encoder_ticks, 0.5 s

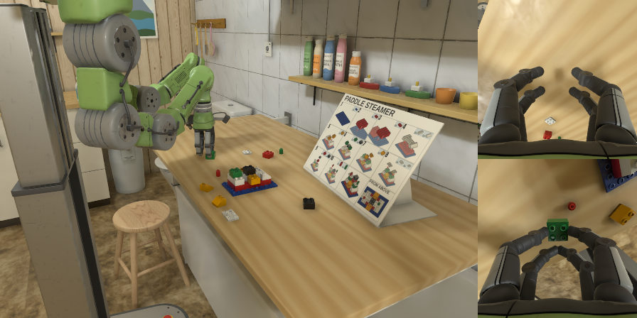R joints -53 -7 65 56 120 149 -75, 343 153 938, 0 1 -100, -38 -92 -1, 25, tips 18 -19 145, 18 22 146, -18 5 146, -18 -4 146. L joints 42 -24 84 54 118 150 -52, 371 457 956, 0 0 -100, 63 78 0, 42, tips 19 29 147, 18 -29 147, -18 -29 147, -18 29 146. Torso joints 741. Base. Camera 132 -989 1360, 26 89 -36, 96 -29 -2
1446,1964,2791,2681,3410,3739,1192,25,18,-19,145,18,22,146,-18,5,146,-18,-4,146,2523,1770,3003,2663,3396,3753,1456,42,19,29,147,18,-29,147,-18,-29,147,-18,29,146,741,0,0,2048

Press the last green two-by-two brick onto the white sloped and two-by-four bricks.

1572,1987,2795,2702,3287,3883,1582,10,18,11,129,18,-23,120,-18,-36,112,-18,38,111,2523,1771,2989,2671,3404,3743,1463,42,19,29,147,18,-29,147,-18,-29,147,-18,29,146,746,0,0,2048
